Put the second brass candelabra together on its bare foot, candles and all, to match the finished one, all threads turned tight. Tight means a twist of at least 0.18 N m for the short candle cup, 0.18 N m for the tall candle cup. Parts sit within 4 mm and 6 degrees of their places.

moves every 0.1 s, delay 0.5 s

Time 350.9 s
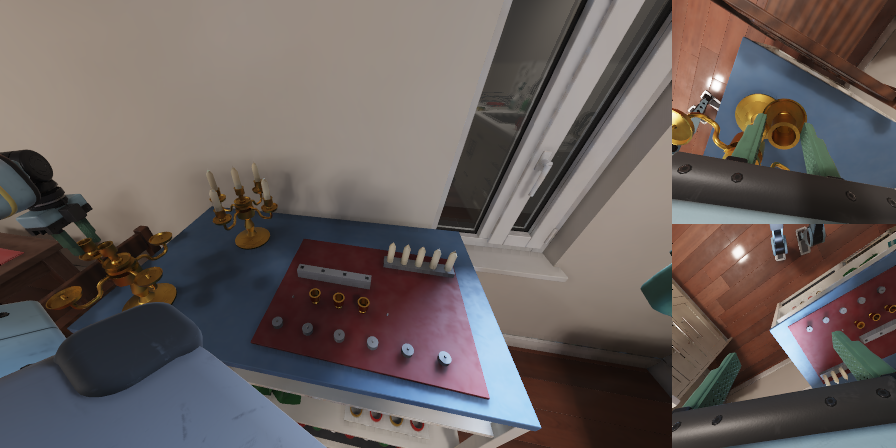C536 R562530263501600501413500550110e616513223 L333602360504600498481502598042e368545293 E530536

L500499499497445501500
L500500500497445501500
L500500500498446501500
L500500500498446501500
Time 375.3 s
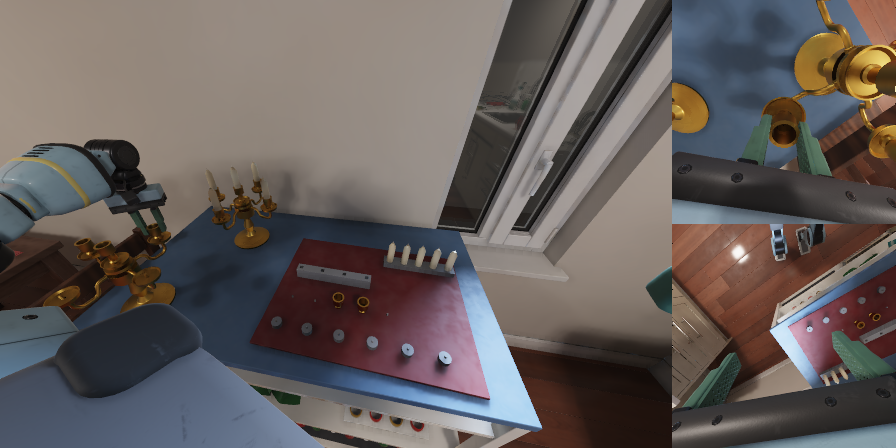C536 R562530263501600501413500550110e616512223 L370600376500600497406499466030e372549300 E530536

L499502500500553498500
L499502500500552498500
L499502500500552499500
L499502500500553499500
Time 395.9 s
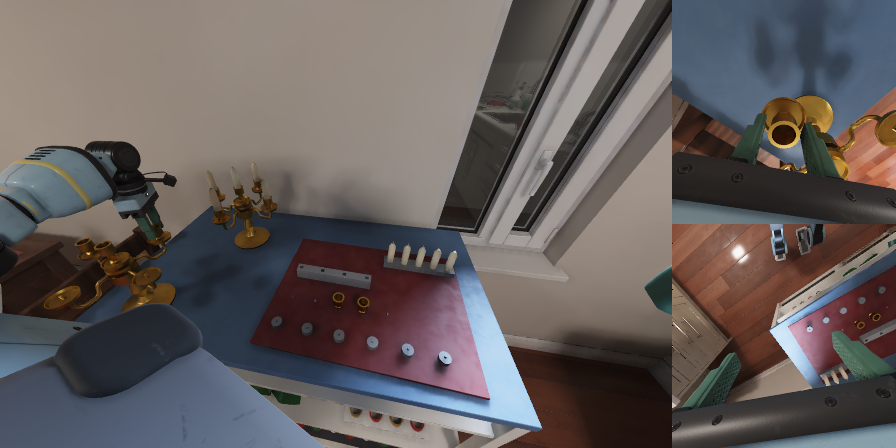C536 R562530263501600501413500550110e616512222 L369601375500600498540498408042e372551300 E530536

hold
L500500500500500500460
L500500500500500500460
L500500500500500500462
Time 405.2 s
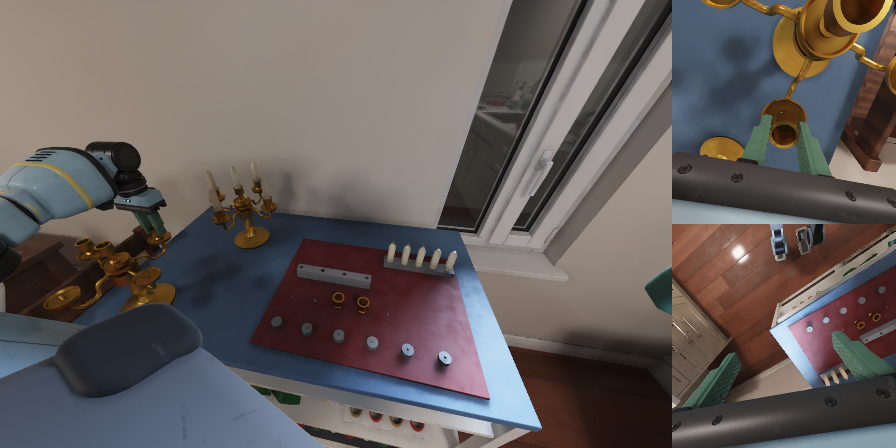C536 R562530263501600501413500550110e616512223 L370601375500600497404501529030e372552300 E530536

L500500500500551499500
L499500500500551498500
L499500500500546498500
L500500500500538499500
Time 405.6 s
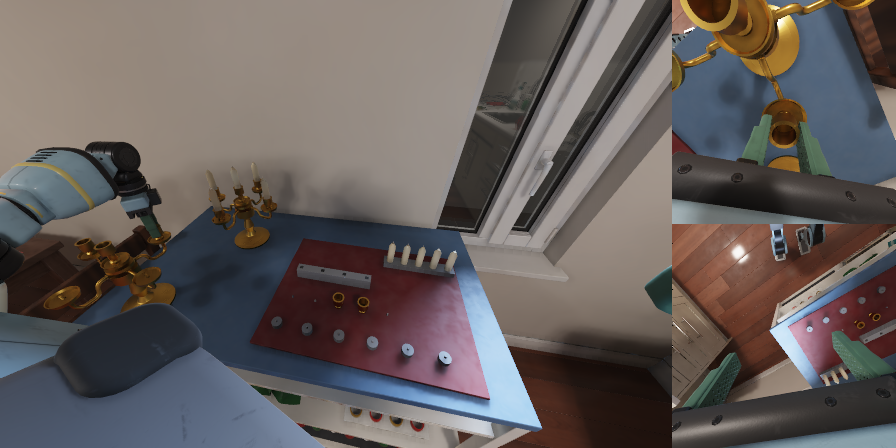C536 R562530263501600501413500550110e616512222 L370601375500600497452503588030e373552300 E530536

L500500500500530499500
L500500500500523499500
L500500500500516500500
L500500500500512500500
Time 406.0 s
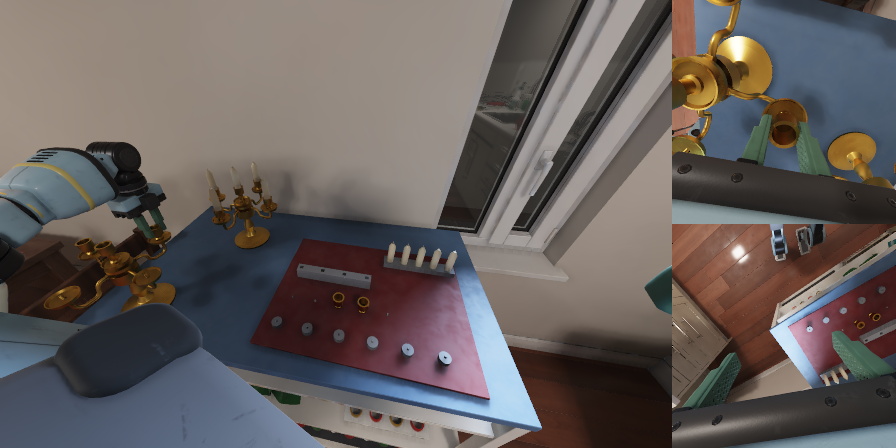C536 R562530263501600501413500550110e616512223 L370601376500600497526503596030e373552300 E530536

L500500500500507500500
L500500500500503500500
hold
hold
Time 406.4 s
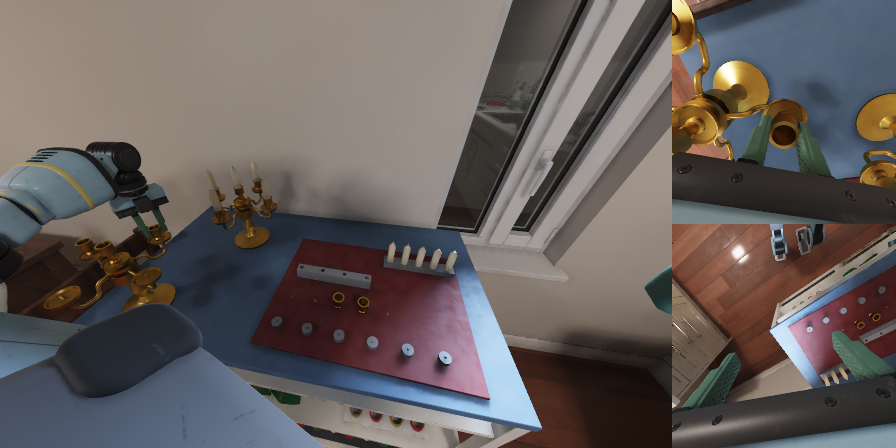C536 R562530263501600501413500550110e616512223 L370601376500600497563502578030e373552300 E530536

L499500500500501500514
hold
hold
hold
L501496500
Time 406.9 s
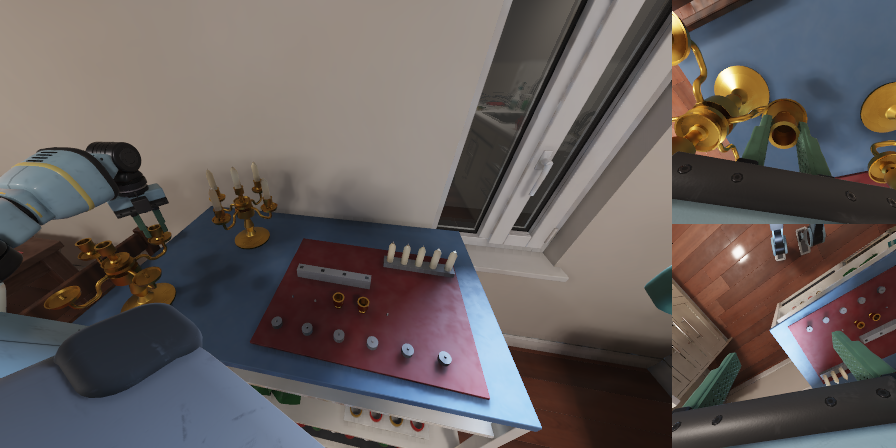C536 R562530263501600501413500550110e616512223 L370601376500600497568502573030e373552300 E530536

L501485500
L503478499500499500508
L511479497500497501500
L521484495500494501500
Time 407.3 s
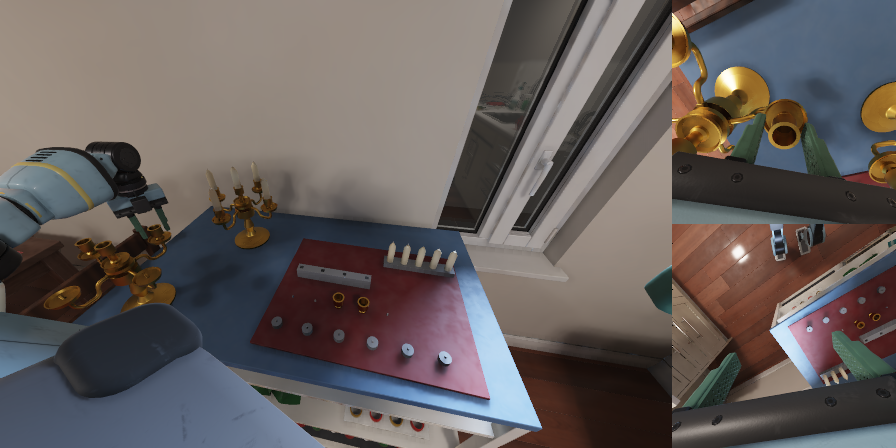C536 R562530263501600501413500550110e616512223 L370601376500600497569502572044e373552300 E530536

L530490493500488500500
L536497491500484500500
L542502490500482500500
L545504489500482500500
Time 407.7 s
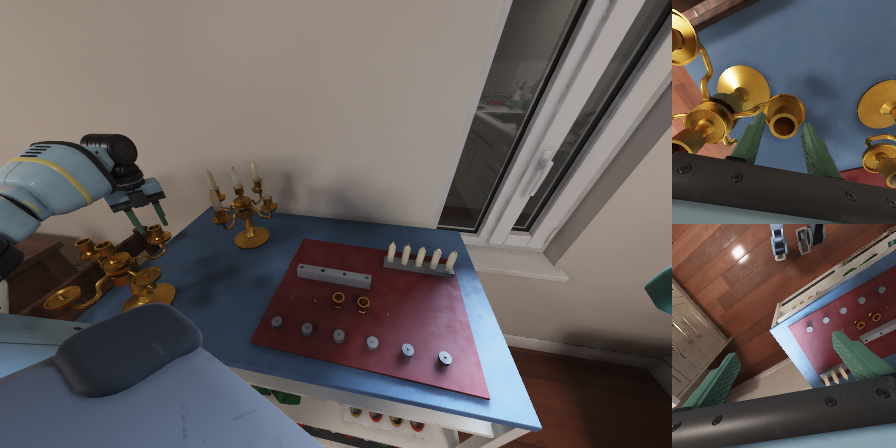C536 R562530263501600501413500550110e616512223 L370596375500600497569502573049e373552301 E530536

L547507489500482500500
L548509489500482500500
L546511490500482500500e507521509
L543512491500482500500e509521510
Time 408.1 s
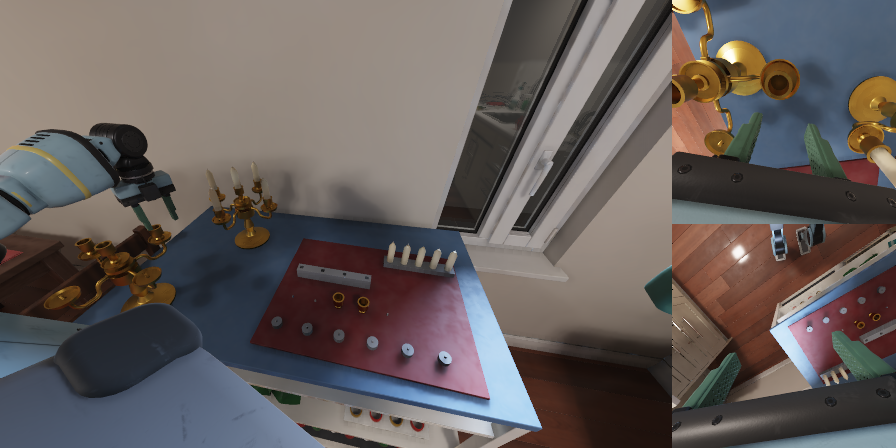C536 R562530263501600501413500550110e616512223 L382591373499600497556503583052e371547299 E530536

L543513491501482500500e512525512
L544514490500482500500e514528512
L544516490500482500500
L545516490501482500500e518520514
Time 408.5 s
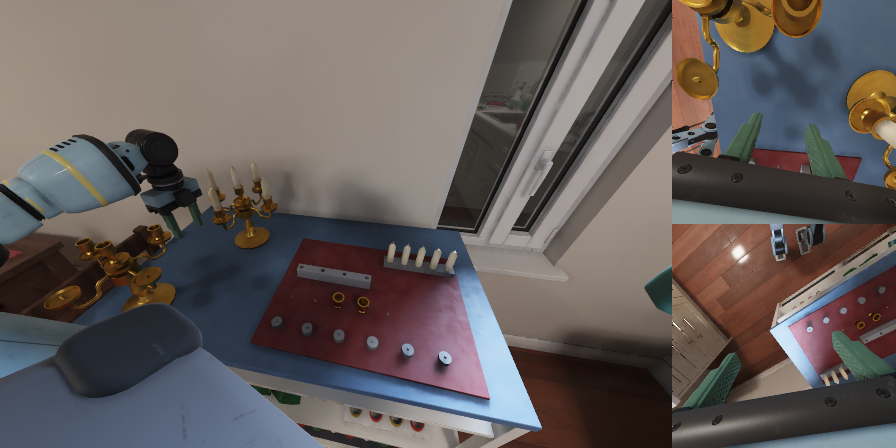C536 R562530263501600501413500550110e616512223 L403594368499600498531503595052e372550300 E530536

L545517489500482500500e520519514
L545516490500482500500e520516514
L545517490500482500500e523516515
L545517490501482500500e524513515
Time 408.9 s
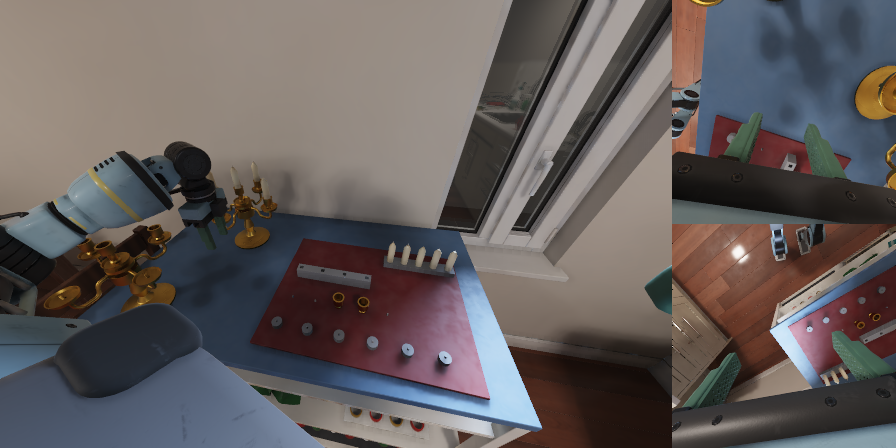C536 R562530263501600501413500550110e616512223 L422600364500600498504502600052e377561305 E530536

L545517490501482500500e526514514
L545516490500482500500e527511514
L545516489500482500500e529512513
L545516490501482499500e532516511
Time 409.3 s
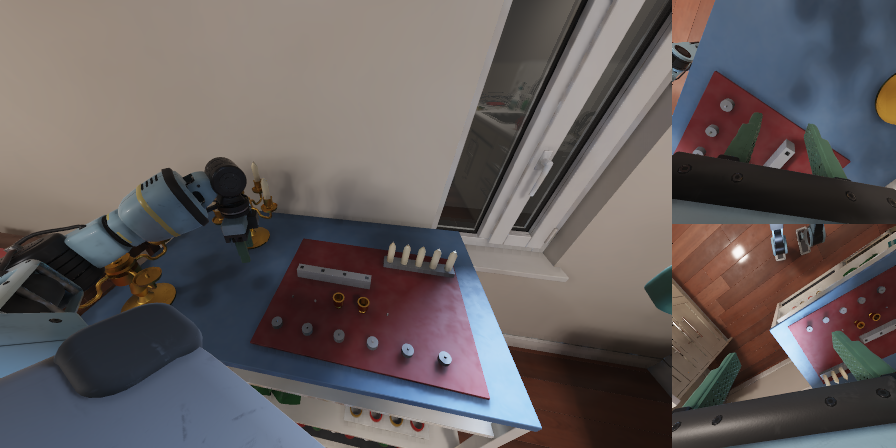C536 R562530263501600501413500550110e616512223 L442607359500600498477502597052e386569311 E530536

L545517490501482499500e532513511
L545517490500482500500e533510511
L544516490500482500500
L542516490501482500500
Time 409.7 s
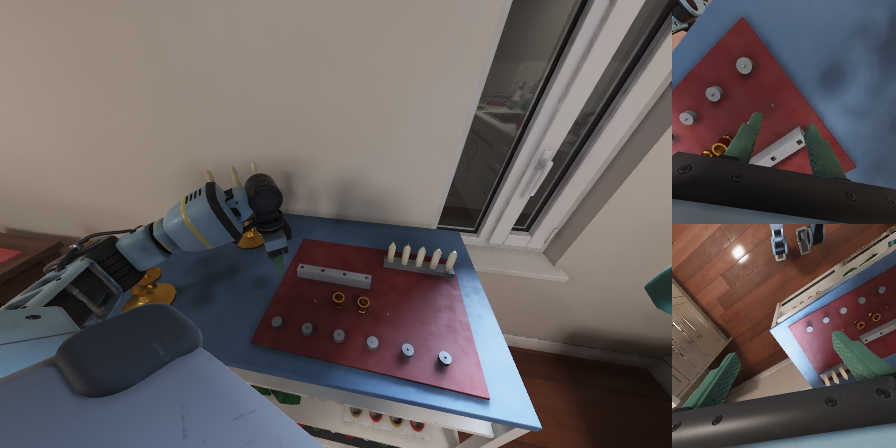C536 R562530263501600501413500550110e616512223 L462614355499600499452501588052e397575318 E530536

L535515492501483499500
L527515494500487499500
L518516496500493500500
L511514497
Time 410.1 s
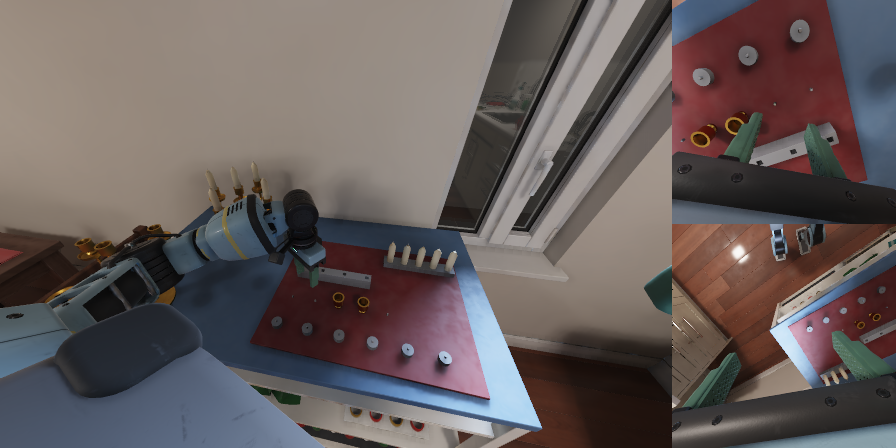C536 R562530263501600501413500550110e616512223 L482622351500600499430501571052e412581323 E530536

L505507499
hold
hold
L500509499501500499500
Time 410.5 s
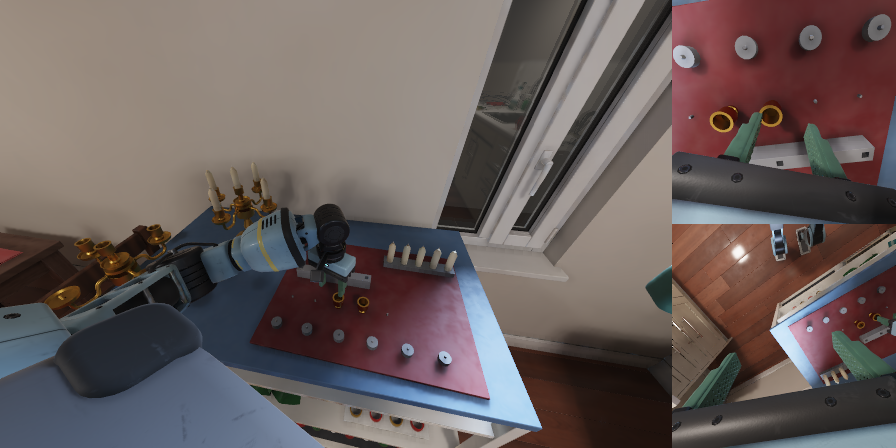C536 R562530263501600501413500550110e616512223 L497628347500600499415501552052e425587323 E530536

L501517499
L501519500
L501515500
L500510500
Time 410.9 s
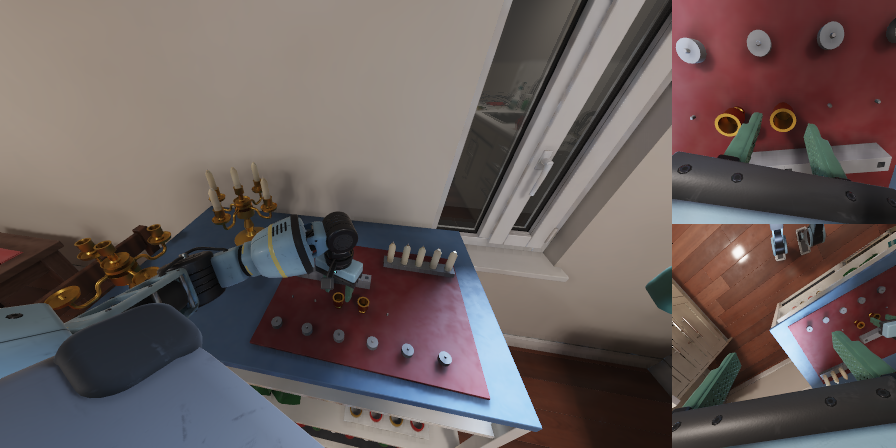C536 R562530263501600501413500550110e616512223 L501632346500600500414500550052e428589323 E530536

hold
hold
L500500500500500500460
L500500500500500500460
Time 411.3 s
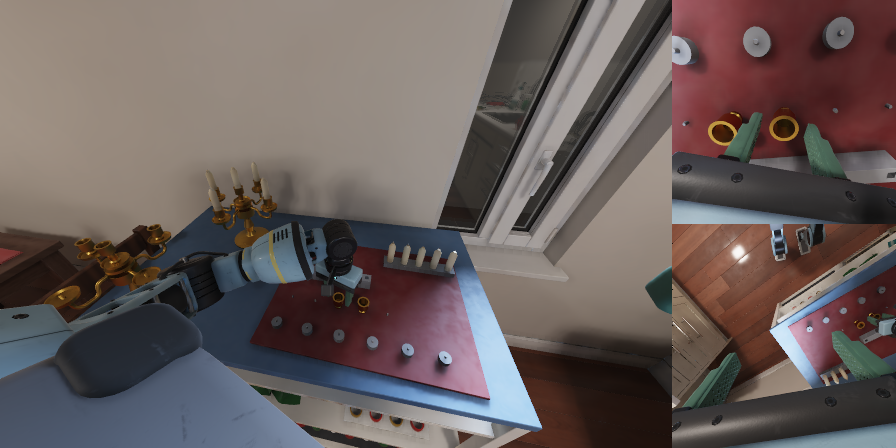C536 R562530263501600501413500550110e616512223 L501638346501600500414500550052e428591322 E530536

L500500500500500500460
L500500500500500500466
hold
hold
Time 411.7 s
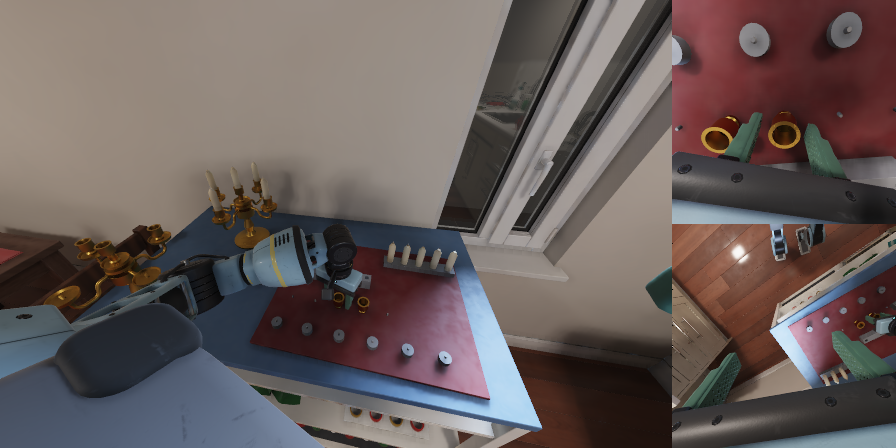C536 R562530263501600501413500550110e616512223 L501640346501600501414500550052e428592321 E530536

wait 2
L500488500
L499476500
L495469500
L490469498500499500500e490485506
L480472497500494500500e478479506
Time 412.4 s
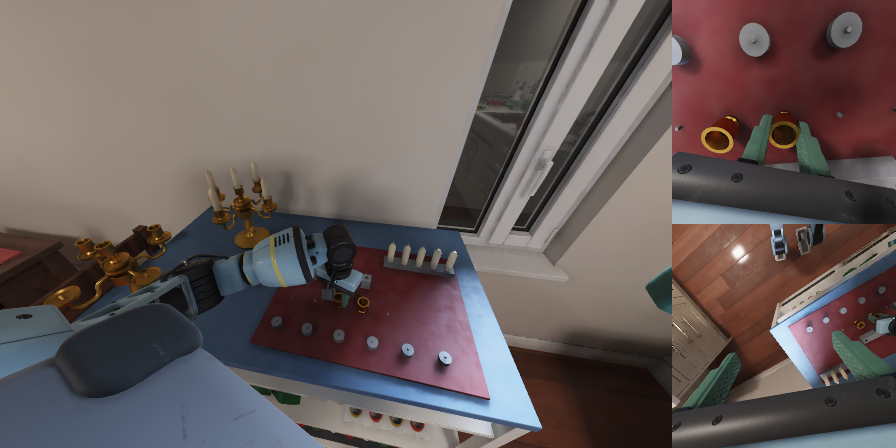C536 R562530263501600501413500550110e616512223 L501640346501600501414500550030e428592321 E530536

L469477496500489500500e468480502
L459481495500486500500e460485495
L453483494500485500500e455486490
L450483493500484500500
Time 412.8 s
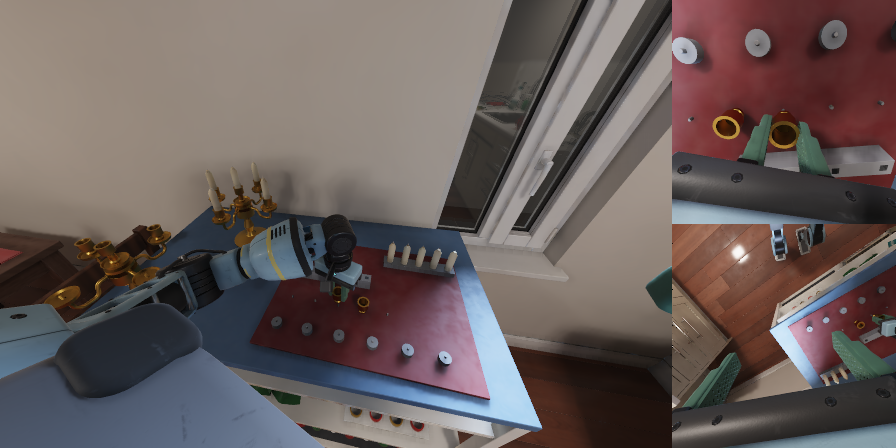C536 R562530263501600501413500550110e616512223 L500632346501600501414500550030e427589323 E530536

L450484493500484500500
L450484494500485500500
L450484493499485500500
L450483493499484500500
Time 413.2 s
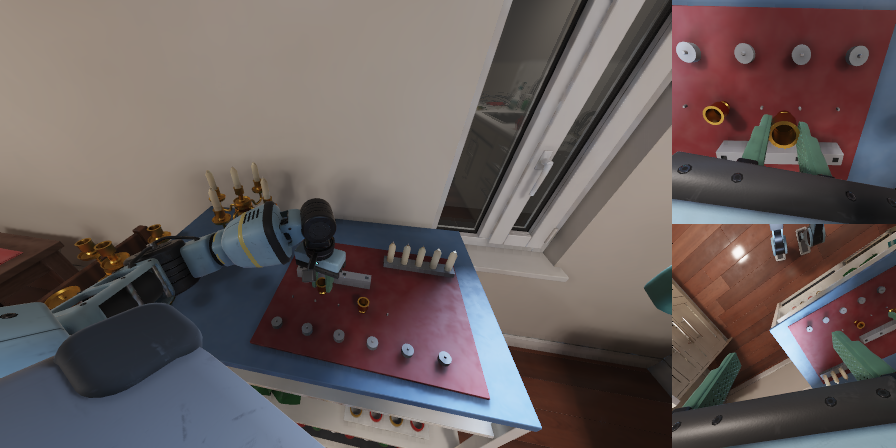C536 R562530263501600501413500550110e616512223 L487621344501600502407501537030e414582323 E530536

L450483493500484500500
L451484493500485500500
L451484493500485500500
L450483494500485500500
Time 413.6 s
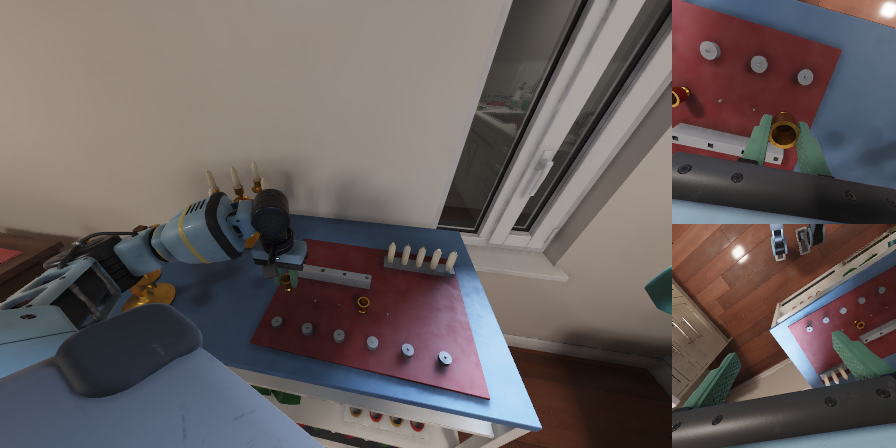C536 R562530263501600501413500550110e616512223 L466614341501600502401501515030e393573316 E530536

L450483494500485499500e481442455
L450484493500484499500e487451454
L450485493500484500500e491461456
L449487493499485500500
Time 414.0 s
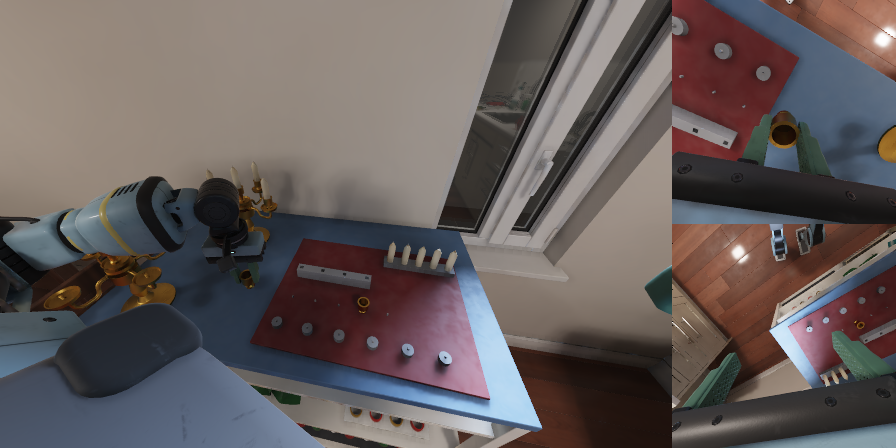C536 R562530263501600501413500550110e616512223 L444607338501600502400501491030e374554302 E530536

L449489494499484500500
L449491494500484500500
L449493493500484500500
L448495493500484500500
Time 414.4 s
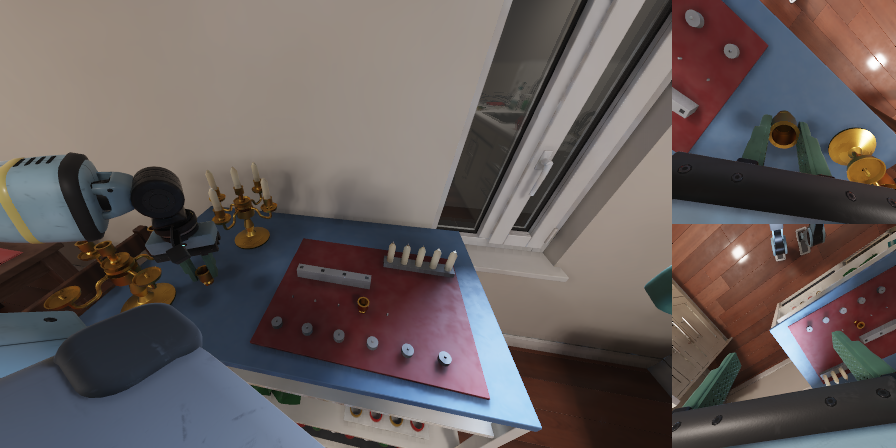C536 R562530263501600501413500550110e616512223 L422600335502600503405503468030e365529283 E530536

L448497493500484500500
L448498493500484500500e499498480
L448499493500484500500
L449499493500484500500
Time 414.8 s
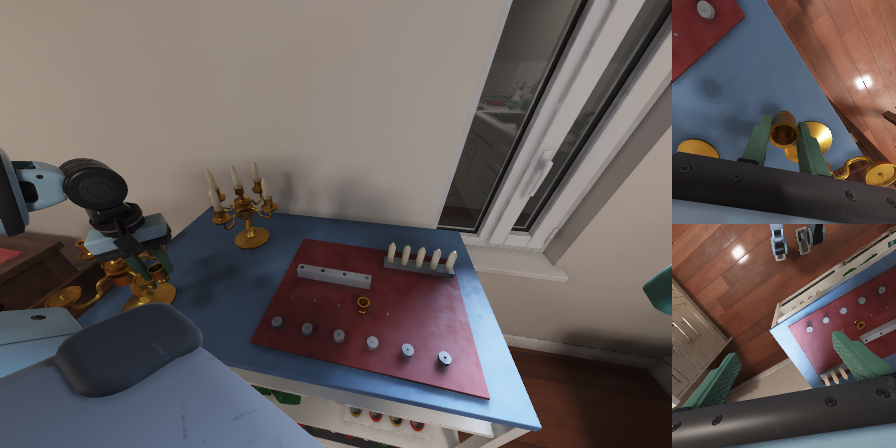C536 R562530263501600501413500550110e616512223 L399595333501600503416503446030e364517266 E530536

L449499494500484500500
L456500495500484500500
L464503495500486500500
L475507497500492500500
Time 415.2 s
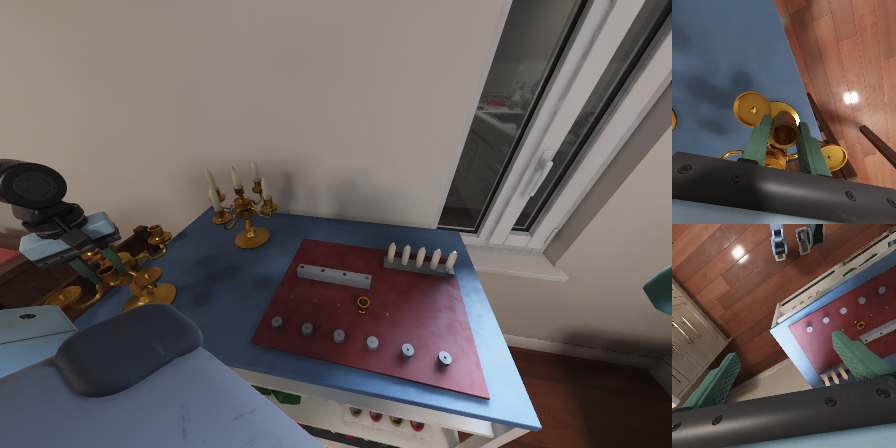C536 R562530263501600501413500550110e616512223 L376593329501600504432503427030e364514255 E530536

L484509498500497500500
L493506499
L498502500
hold
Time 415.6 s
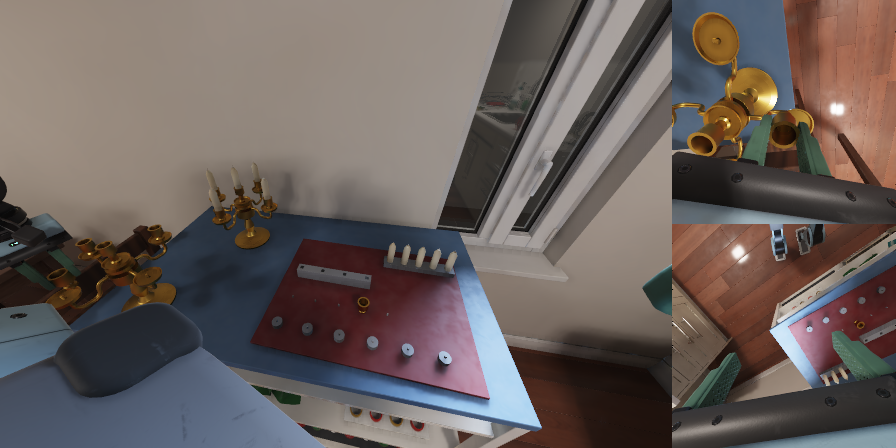C536 R562530263501600501413500550110e616512223 L355593326501600504452504413030e364515252 E530536

hold
L504500498
L507501497
L506502498
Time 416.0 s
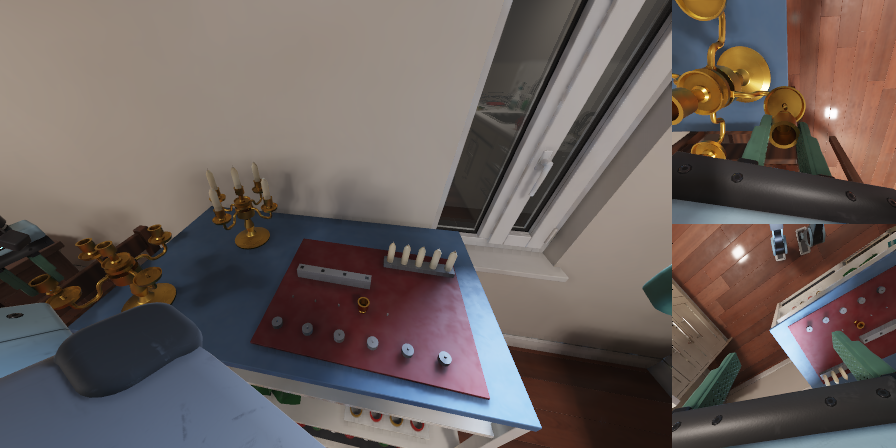C536 R562530263501600501413500550110e616512223 L347596325501600504458504409030e363517252 E530536

L503503499500501499500
hold
hold
hold
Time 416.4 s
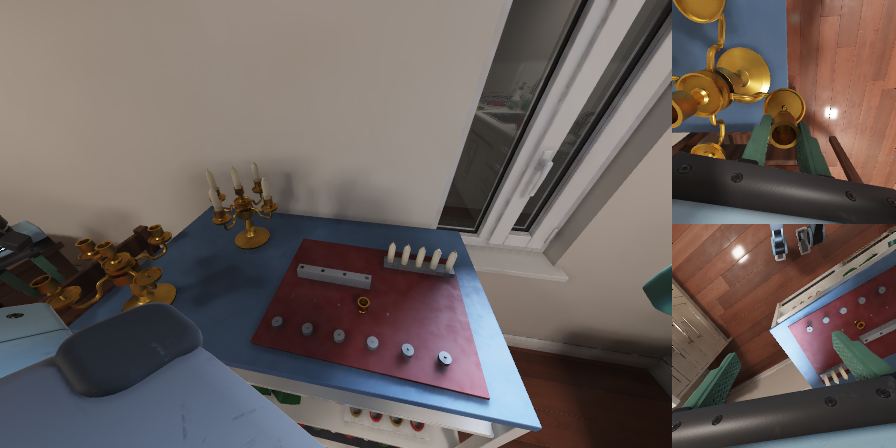C536 R562530263501600501413500550110e616512223 L348597325501600504458504409030e363516252 E530536

hold
L501500500
L501502500
L501503500
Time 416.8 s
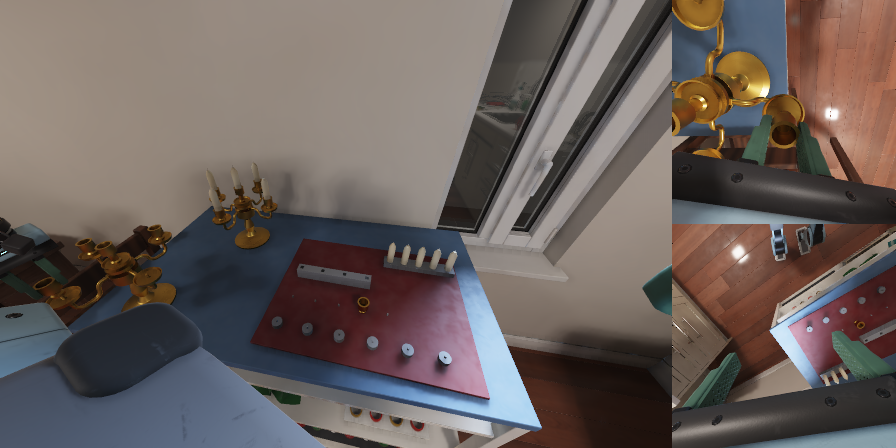C536 R562530263501600501413500550110e616512223 L349598324502600504458504410030e363516251 E530536

L500504500
L500505500
L501506500
L500504500
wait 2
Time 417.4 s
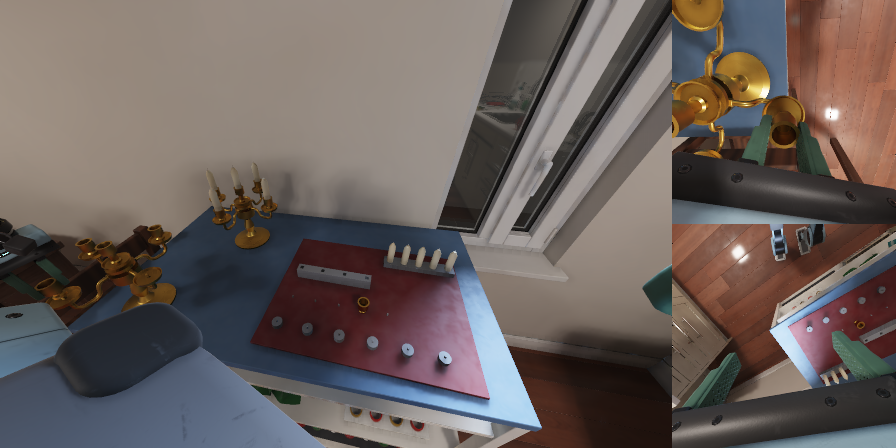C536 R562530263501600501413500550110e616512223 L349598324502600504458504410030e363517252 E530536

hold
L501501501501521501500
L501501501501543501500
L500501501501551501500
